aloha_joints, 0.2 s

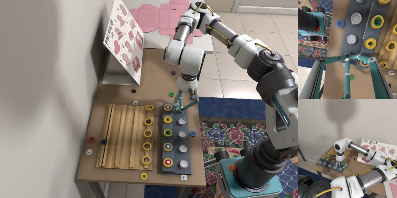R joints 111 66 -86 131 -82 96 -86, 400 -212 43, 0 0 -100, 88 -48 0, 12, tips 0 -12 199, 11 7 200, -11 6 200. Torso joints 163. Camera 651 394 907, -10 -61 -79, -99 14 2
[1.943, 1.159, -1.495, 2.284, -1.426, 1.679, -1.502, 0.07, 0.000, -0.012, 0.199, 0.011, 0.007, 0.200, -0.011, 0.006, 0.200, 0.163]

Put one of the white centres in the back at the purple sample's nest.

[1.941, 1.158, -1.495, 2.284, -1.428, 1.677, -1.500, 0.00, 0.000, -0.013, 0.199, 0.010, 0.006, 0.199, -0.010, 0.005, 0.199, 0.163]
